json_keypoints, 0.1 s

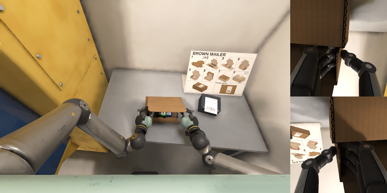R 522 -227 950, 94 13 -32, -15 99 -3, 0, tips 0 -12 145, 23 6 146, 0 5 146, -23 5 144. L 527 -16 949, 93 -21 -31, 23 97 2, 0, tips 0 12 144, 23 -6 146, 0 -5 146, -23 -4 144. Base. Head 0 54. Camera 126 -2 1642, 58 0 -81, 0 -100 0
{"right": {"points": [409.6, -243.0, 989.3, 523.6, -237.3, 950.8, 520.7, -217.5, 950.2], "thumb": [0.0, -11.8, 144.7], "index": [23.0, 6.3, 145.7], "middle": [0.0, 5.0, 146.1], "ring": [-23.0, 4.9, 144.1]}, "left": {"points": [416.0, 9.4, 986.8, 529.4, -6.2, 949.7, 524.9, -25.6, 949.3], "thumb": [0.0, 12.0, 144.4], "index": [23.0, -6.3, 145.7], "middle": [0.0, -5.0, 145.8], "ring": [-23.0, -4.3, 143.7]}, "base": [0.0, 0.0, 0.000], "head": [-0.002, 0.949]}

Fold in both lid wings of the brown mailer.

{"right": {"points": [409.7, -242.0, 988.3, 523.5, -235.9, 949.2, 520.4, -216.1, 948.4], "thumb": [0.0, -11.4, 144.4], "index": [23.0, 6.8, 145.3], "middle": [0.0, 5.5, 145.8], "ring": [-23.0, 5.9, 143.7]}, "left": {"points": [417.0, 8.4, 987.7, 530.4, -7.5, 950.4, 525.7, -27.0, 949.9], "thumb": [0.0, 11.6, 144.0], "index": [23.0, -6.7, 145.2], "middle": [0.0, -5.5, 145.3], "ring": [-23.0, -4.9, 143.8]}, "base": [0.0, 0.1, 0.000], "head": [-0.004, 0.950]}
